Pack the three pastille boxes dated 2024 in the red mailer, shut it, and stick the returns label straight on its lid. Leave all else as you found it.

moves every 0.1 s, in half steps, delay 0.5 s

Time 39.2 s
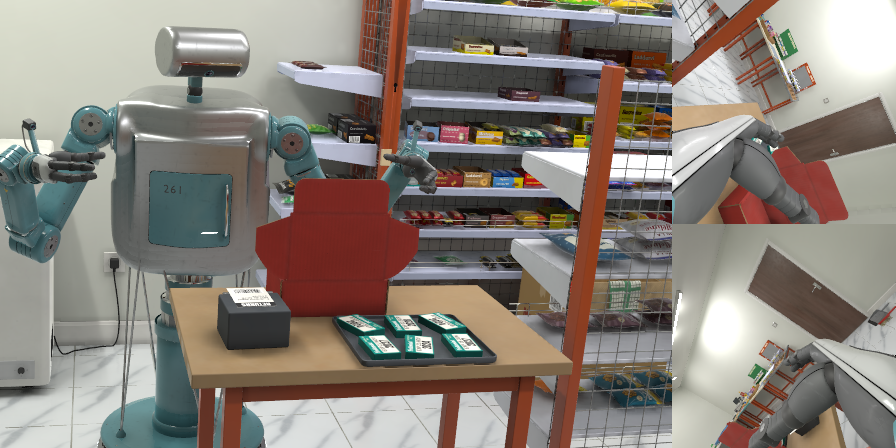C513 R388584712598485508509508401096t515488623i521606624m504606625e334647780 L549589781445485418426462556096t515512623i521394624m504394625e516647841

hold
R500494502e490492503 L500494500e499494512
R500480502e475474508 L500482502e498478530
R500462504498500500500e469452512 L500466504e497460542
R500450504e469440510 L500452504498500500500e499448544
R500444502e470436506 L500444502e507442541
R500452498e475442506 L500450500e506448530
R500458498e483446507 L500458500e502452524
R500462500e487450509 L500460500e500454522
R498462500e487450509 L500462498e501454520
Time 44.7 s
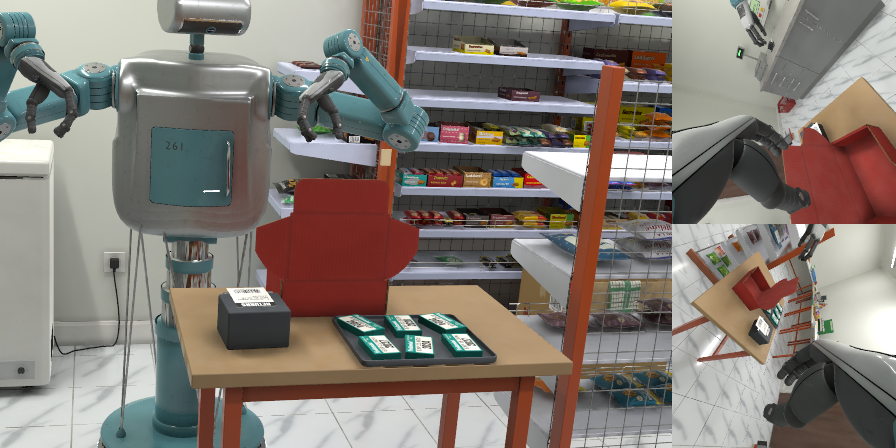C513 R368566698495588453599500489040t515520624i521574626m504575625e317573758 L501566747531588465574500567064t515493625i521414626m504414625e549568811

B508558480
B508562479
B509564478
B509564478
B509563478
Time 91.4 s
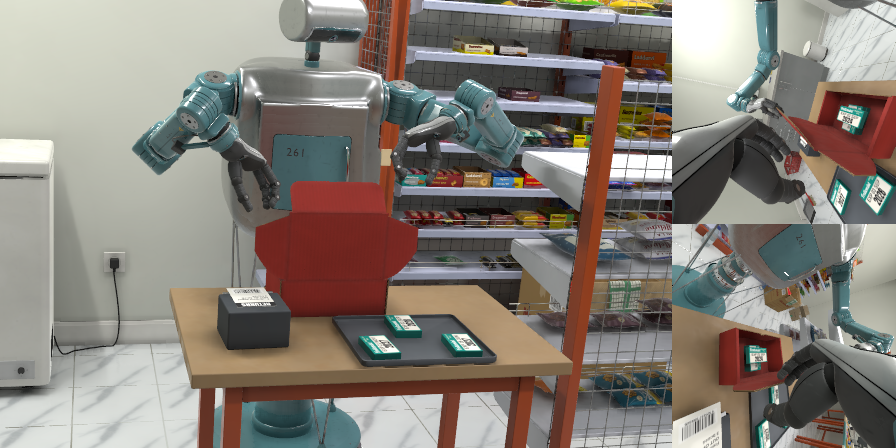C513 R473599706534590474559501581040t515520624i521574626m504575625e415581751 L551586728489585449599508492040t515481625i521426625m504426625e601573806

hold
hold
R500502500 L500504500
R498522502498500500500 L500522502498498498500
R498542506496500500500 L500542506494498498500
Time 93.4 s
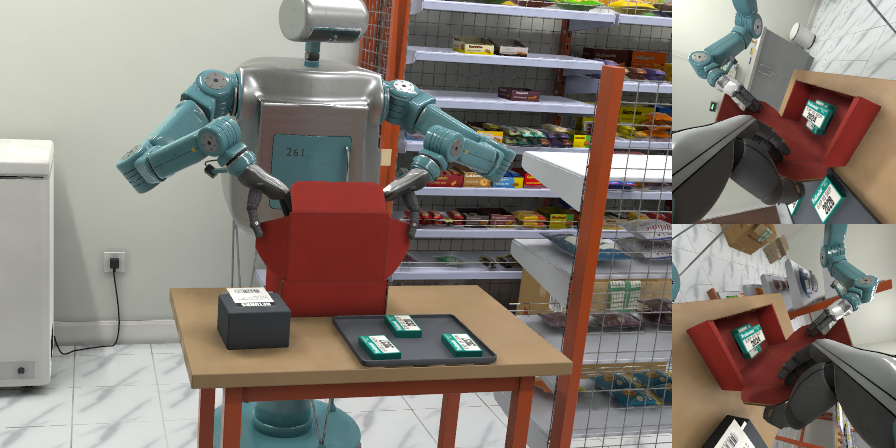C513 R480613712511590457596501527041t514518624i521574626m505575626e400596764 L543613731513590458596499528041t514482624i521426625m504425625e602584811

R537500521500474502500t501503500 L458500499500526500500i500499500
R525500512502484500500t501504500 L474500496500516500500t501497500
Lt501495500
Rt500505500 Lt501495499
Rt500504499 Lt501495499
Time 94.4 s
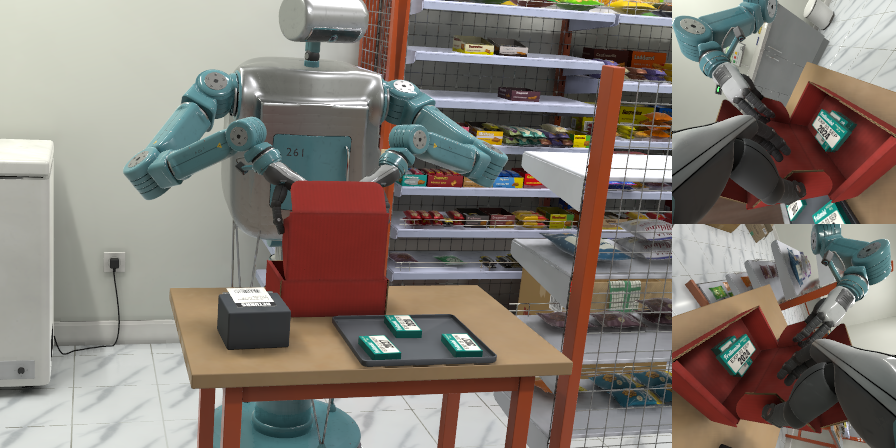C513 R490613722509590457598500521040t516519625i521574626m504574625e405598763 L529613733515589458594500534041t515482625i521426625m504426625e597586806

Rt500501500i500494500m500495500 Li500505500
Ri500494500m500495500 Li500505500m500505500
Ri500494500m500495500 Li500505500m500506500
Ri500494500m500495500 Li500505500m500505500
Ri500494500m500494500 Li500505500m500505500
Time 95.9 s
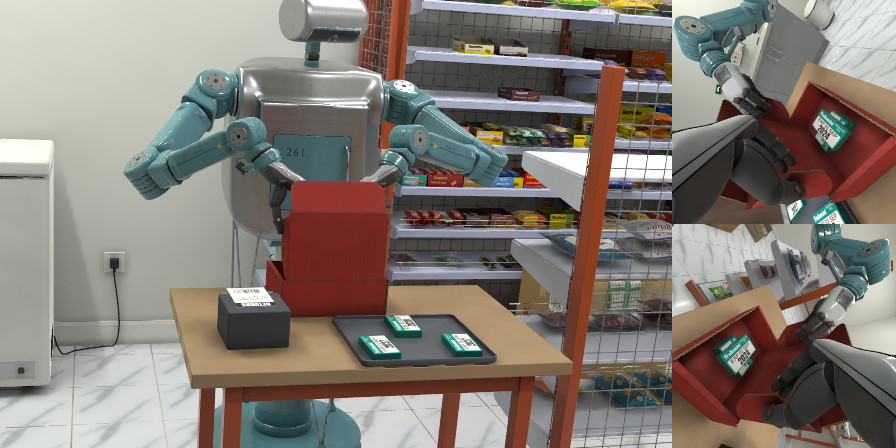C513 R490613722509590457598500520018t515518624i521550625m505553625e405598763 L529613733515589458594500535021t515484625i521447626m504447626e597586806

Rt500509498i499494498m500497500 Li500503500
Rt501511497i499494497m500496499 Li500504500m500503500
Rt501512497i499494497 Lt500491498i499506499m500503500
Lm500503500
Rm500499500 Lt501490498i500506498m500503500
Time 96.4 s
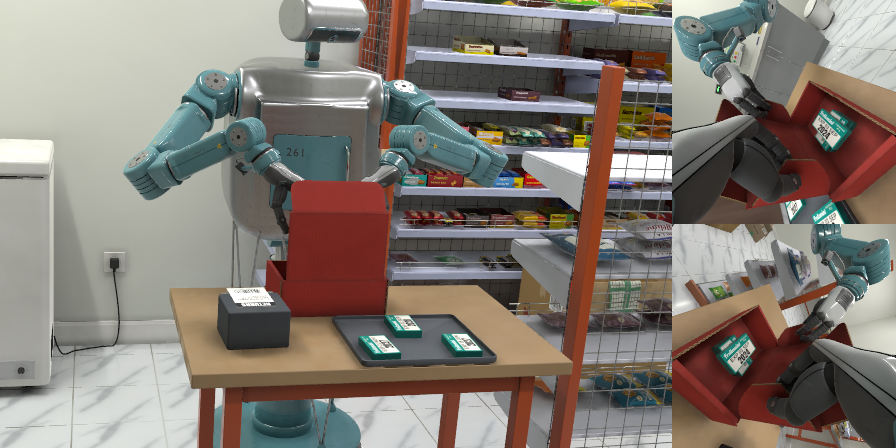C513 R490613722509590457598500520003t516529623i521544623m505550624e405598763 L530613733515589458594500535004t516470623i520453622m504450623e597586806

Lt501489497i500507497m501503500
Lt501488497
Lm500502500
R498506506492500497500 L500506506494500498500
R489514515480500495500 L501514520482500495500
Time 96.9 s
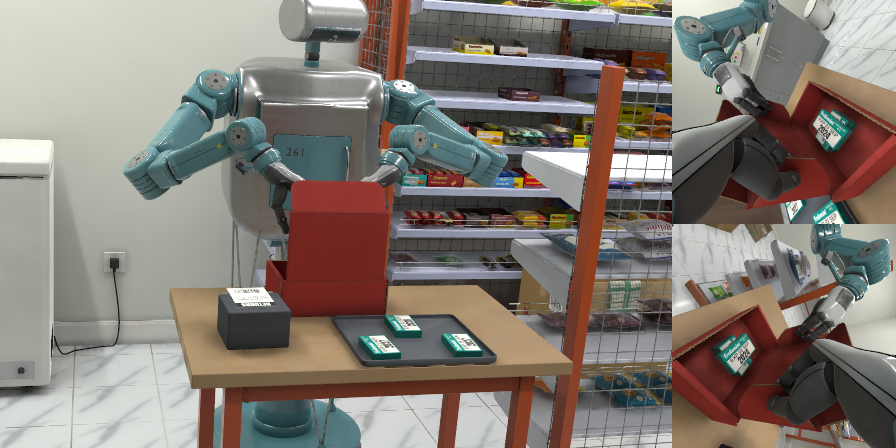C513 R490613722509590457598500520000t516529624i521544623m505545623e405598763 L529613733515589458594500535000t516470623i520455624m504454623e597586806

R484520525471500492500 L502522530471500490500i499507497
R484524529465500489500 L500526532465500489500
R486528529465500489500 L496530532465502489500
R488532527465498489500 L494532530465500489500
R492534526465498489500 L494534526465500489500
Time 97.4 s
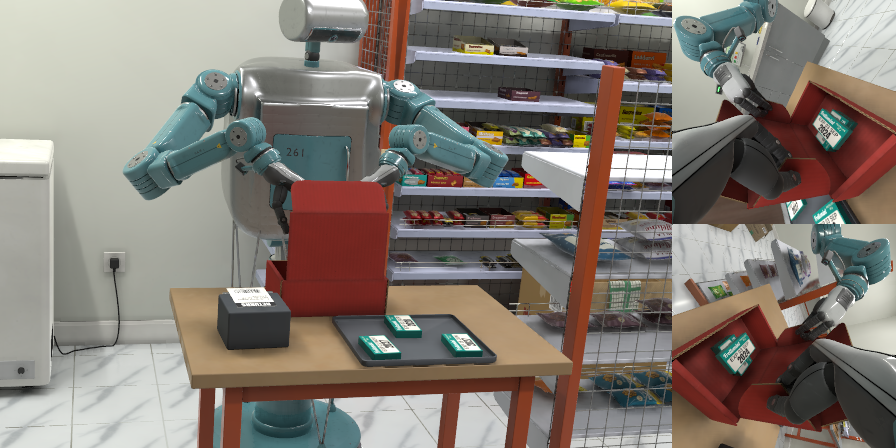C513 R490613723510588453598499520000t516530624i521544623m505545623e402600765 L529613734516588455594500535000t516469624i521455624m504457623e598587808

R492534524465500489500 L494536524465500489500
R492536522463500489500 L496536522465500487500
R491536519463500489500 L499538520463500487500
R491538517465500489500 L499538518465500489500
R491536513469500492500 L501536516469500490500
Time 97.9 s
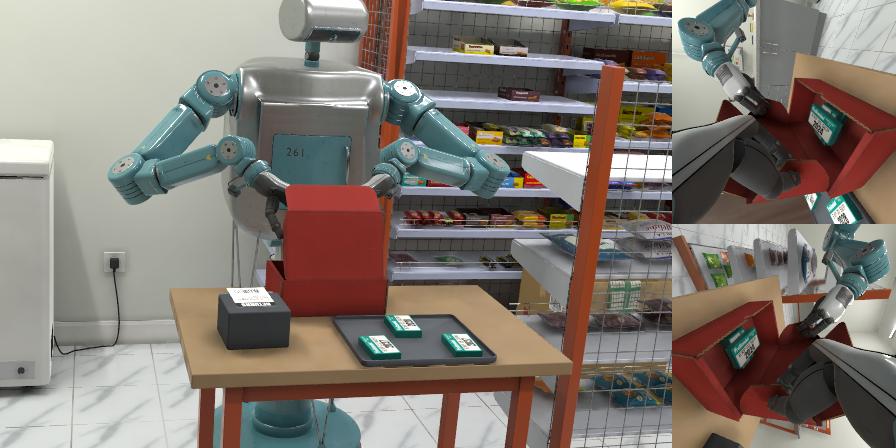C513 R486619729518568429598497521000t515530623i521544623m505545623e390607781 L529619741523568430594503534000t515470624i522456623m504456624e600598821

R491528509476500494500 L503528512476500492500
R496516504488500497500 L504516506486500495500
Lt502489498i498505498
Lt501491498i499504498m501501499
hold
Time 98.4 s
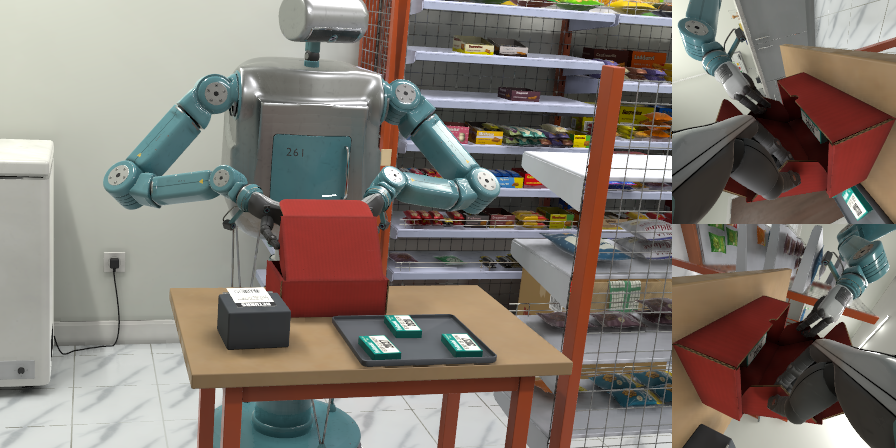C513 R484627734523540411597494523000t515530623i521544623m505545623e385615800 L528626746528540413594504533000t515470624i521456623m504456624e597611836

R500500500 L500500500t501494498i500502499
Lt500498499i500499500m499500500
Rt503510498m500498500 Lt500499500i500498501m499499501
Rt503507499i500496498m500499500 L500500502t501500500i500497502m500498501
Lt501500500i500496502m500497501
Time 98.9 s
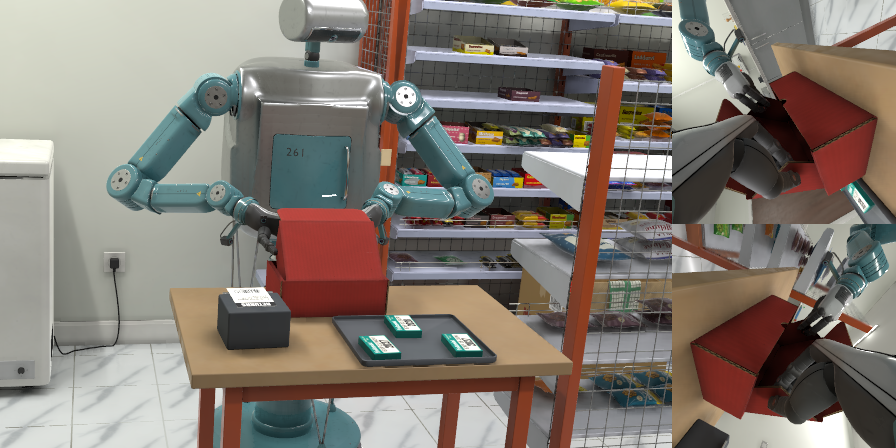C513 R483629734524532408597494523000t515530623i521544623m505546623e385616804 L528629747529532410595504532000t515470624i521457623m504455624e596613840

Rt503508498i499495498 L502500502t501501500i500496502m500497500
Rt503510497 L502498504t500505500i500486503m499490500
Rt503511497i498493497m500498499 L502498504t500510499i500480501m500484500
Ri499493497 L501498508t500514500i500475501m500480501
Rt503508498i500495498m500499499 L500492522t500516500i500474500m500480501e509494509
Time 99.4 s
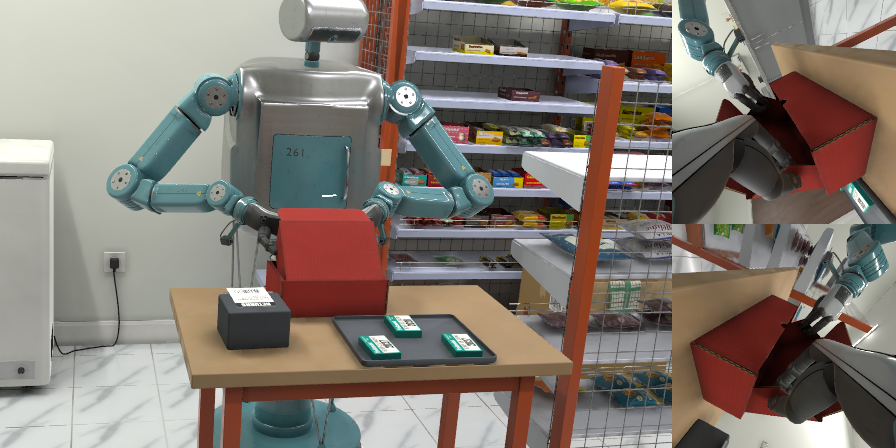C513 R483629734524533408597494523000t515530624i521543623m504545624e385616804 L528629748529532410595504532003t515473624i521456623m504454625e596613840

Ri501497499m500499500 L497488536498498502500t500517500i500478499m500481500
Rt503509498i500496498 L497486548493496508500t500517500i500481499m500479500
Rt503511497i500495497m500498499 L502490554487490517500t500518499i500482499m500478500
Rt503512497i499494497 L520498550480484533500t500515499i500482500m500479500
L542506535477478546500i500487500m500485500e474518610
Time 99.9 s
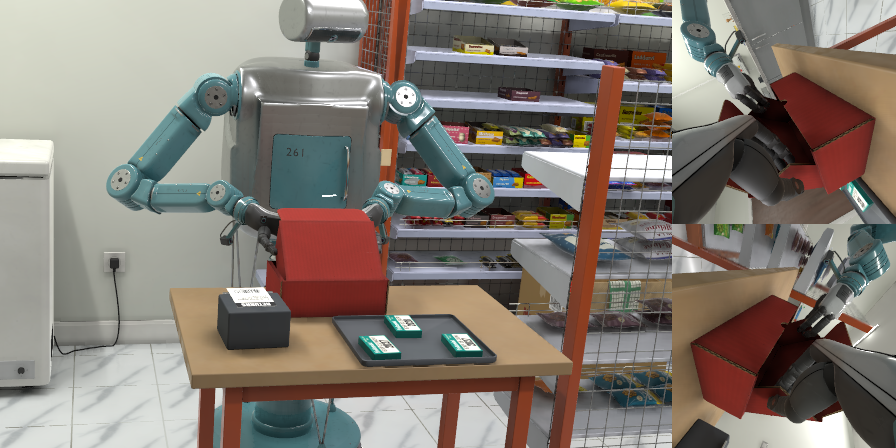C513 R483629734524533408597494523000t515530624i519543623m504545624e385616804 L529628749529532410595504532035t515484624i521434626m504435625e597612842

L564510509484478557500
Rt503511497 L574506479495480564500
Rt503507498i501496498m500498499 L572492447509482569500t500499501
Rt503508498i501495498 L561476426521486570500t500497501e524490448
Rt503509498 L543466411531490566500e541474407
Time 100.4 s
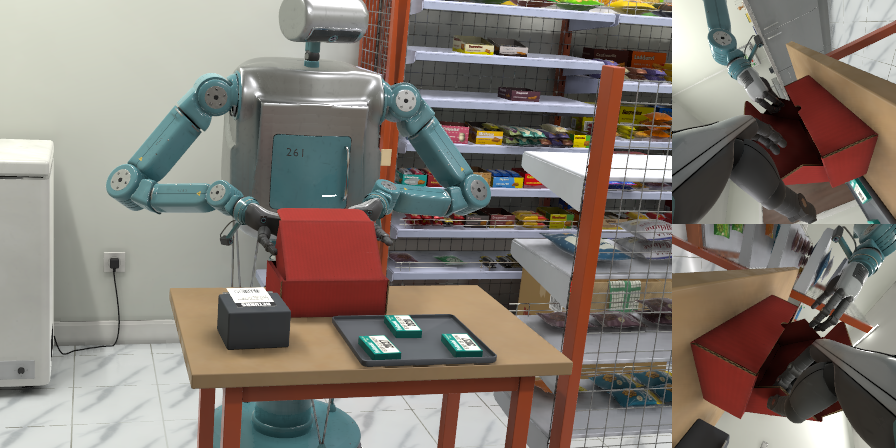C513 R483629734524533408597494523000t515530624i520544623m504545624e385616804 L531626762532527409589525539094t515511623i521401626m504403626e594616862

Rt503511497i500494497 L525464408540492563500e540464387
Rt503512497i500493497m501497499 L505464408546494559500e529458378
L490468411550496558500e515456377
Rm501496498 L482474414552494556500e499456380
L476484420554494552500
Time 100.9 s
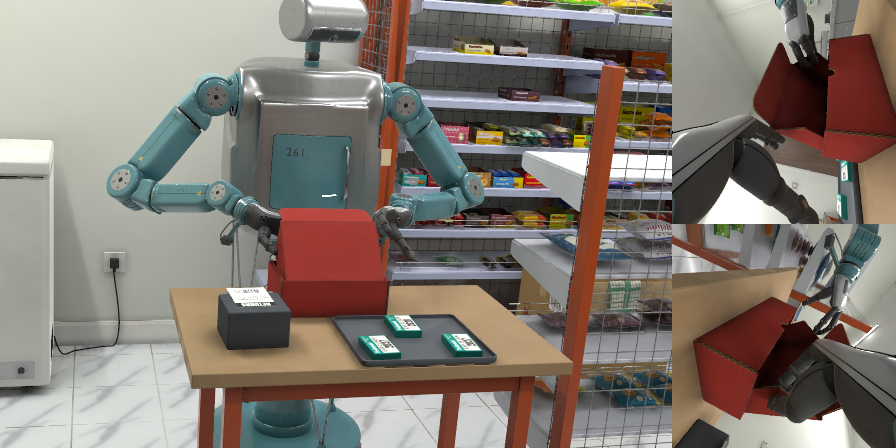C513 R484629734524532408597494523000t515530624i520544623m504546624e385616804 L548624751524551417552565555096t515510624i521398625m504398626e597614857

L467492425555492550500
L463498433557490548500
L460508443559488548500
L459514451559488546500
L459522461559484542500
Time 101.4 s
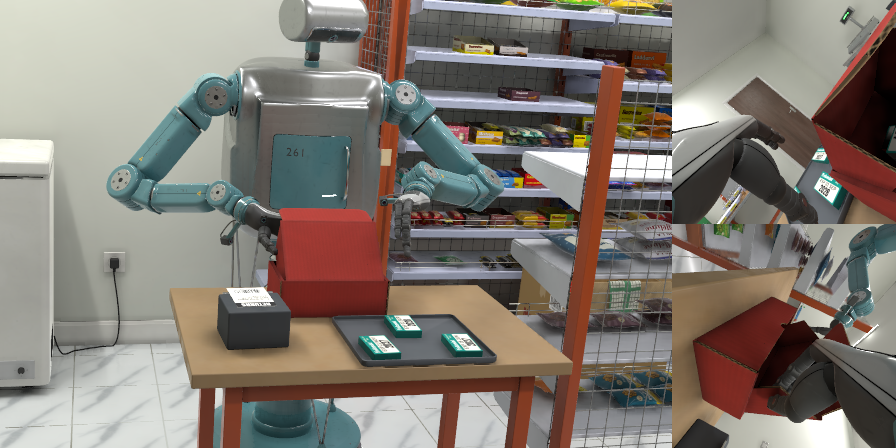C513 R484629735524532408597494523000t515530624i521543623m504545624e385616804 L547618728492586449515552584096t515509624i521398625m504398626e599603825

L458528471559482540500
L457532483561480539500
L456534493562478535500e443474454
L458534505562474533500e451476462
L461532515558472528500
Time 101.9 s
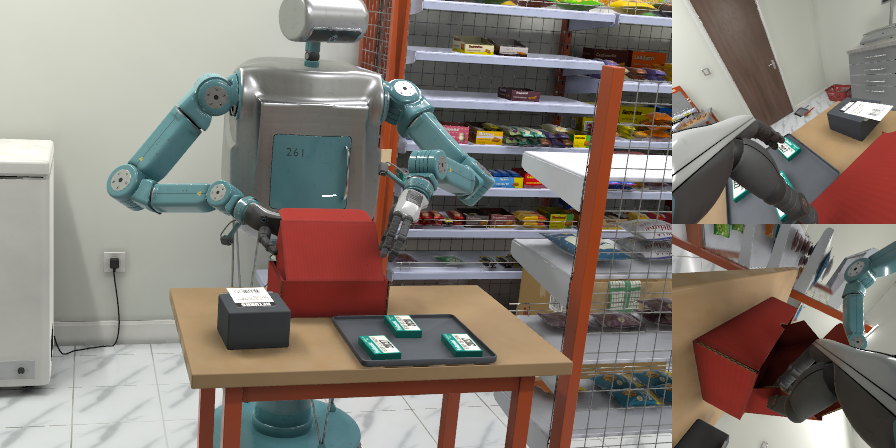C513 R484629735523532408597494523000t515530624i521543623m505545624e385616804 L535619714455589495493502600096t515509624i521398625m504398626e585596802

L464528523550476524500
L468522528539482517500
L472518528521490510500
L478512524508496503500
L489506515
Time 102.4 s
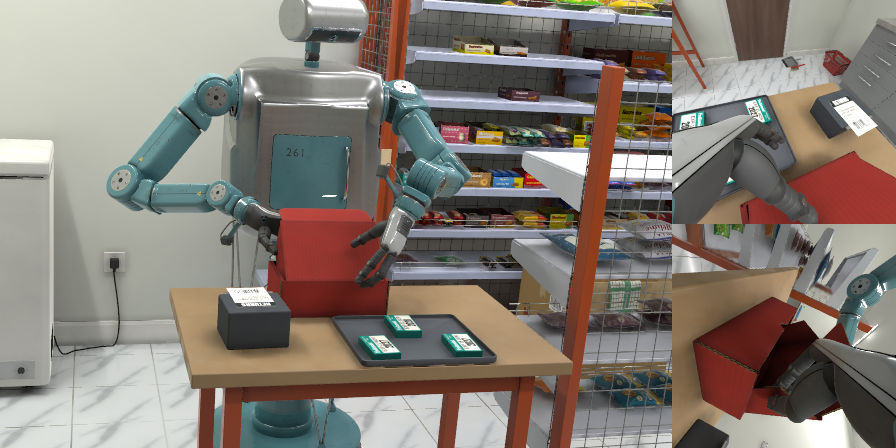C513 R484629734524533408597494523000t515530624i521543623m505545624e385616804 L522627713426562527483444581096t515509624i521398625m504398626e570590791

hold
hold
Rt504511497i499495497
R498500500t502505499i499498499m500499499
Rt500499500i500501500m500501500
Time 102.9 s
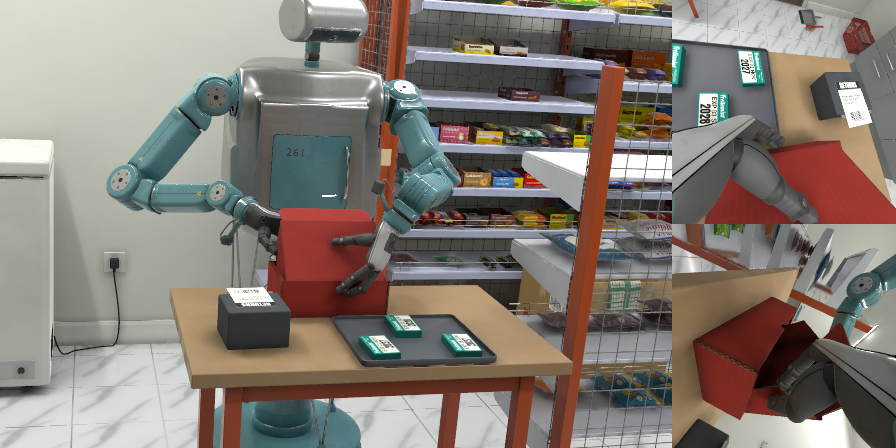C513 R484629735524533408597494523000t515530624i521543623m505545624e385616804 L515631720417547531481425563096t515509624i521398625m504397626e568594792

R498500500 Lm501501500
R498500502t500498500i500501501m500501500 Lt499499500
Rt500498500i500501501m500502500
R496498502t500496500i500503501m500504500
R494498504i501514502m500512500 Lm499500500
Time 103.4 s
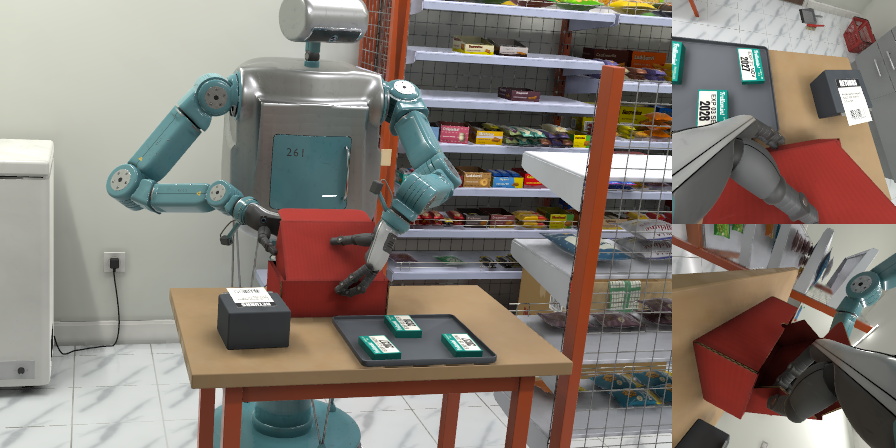C513 R483629735524533408597494523000t516530624i521544623m504546624e385616804 L514631720417547531481425563096t516509624i521398625m504397625e568594792

R489494515t500499500i501515501m500512501
R484490527t500503500i500516501
R481486535510492501500t500505500i500506500m500504501 Lt499498500
R481484537524486504500t500505500
R484490529539478509500t500504500m500501500 Lt498498500
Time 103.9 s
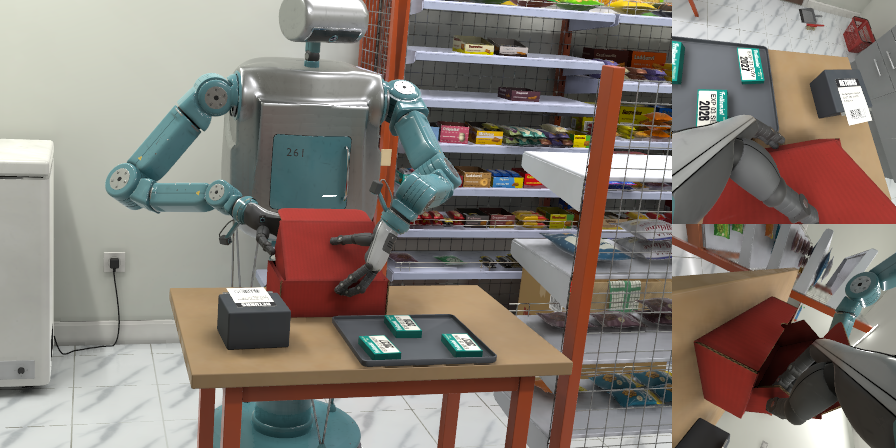C513 R482629735524533408597494523009t515526624i521549625m504551624e384616805 L514631720417547532482425563096t516509624i521398625m505398625e568594792

R488498523549472512500
R489502517553472514500
R489504515553474514500 Lt498498500
R495502518553476516500 Lt498496500
R502498524557474518500 Lt499495501
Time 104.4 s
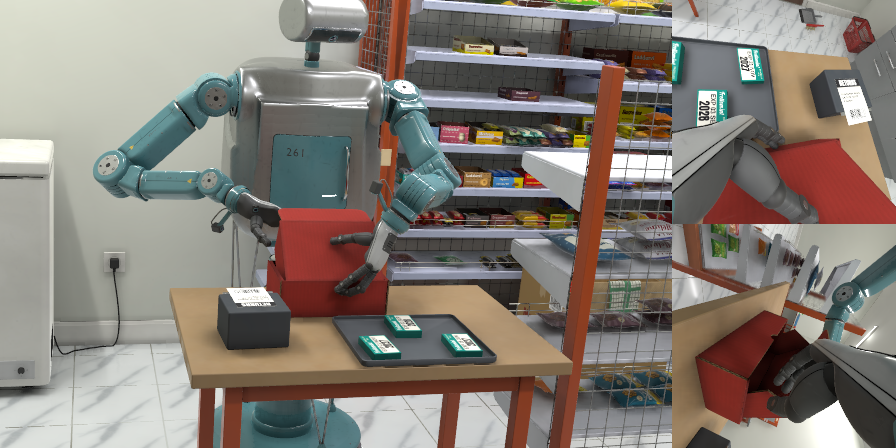C513 R479626744531547418595492531015t515531624i522561626m504561625e374604799 L514631720417547531482425563096t516509623i521398625m504397625e568594792

R512490533561472520500
R521480542563472523500
R531468548562474527500 Lt498496500
R542452553562480531500
R550440554562488533500
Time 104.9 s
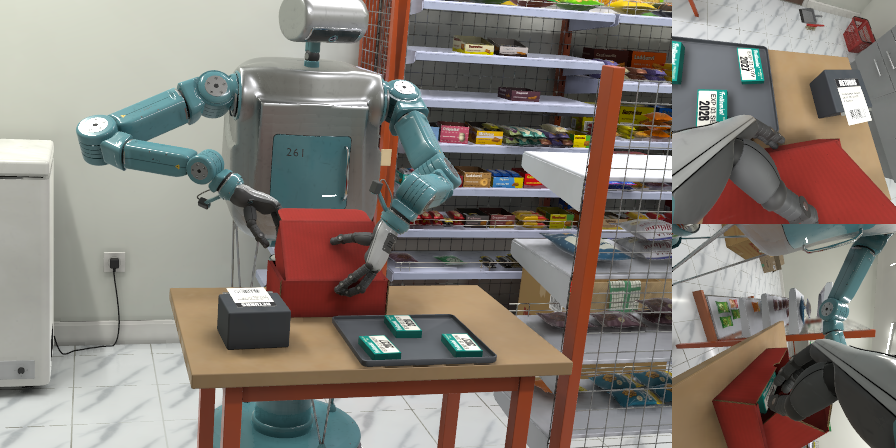C513 R477628751536583458587486548014t515532624i522561626m504561625e372585781 L514631720417547532482425563095t515508623i521398625m504397625e568594792

R557434548560498532500 L500502500
R558440532556512530500
R552458502546530523500
R542476479533542516500
R530484472518540507500
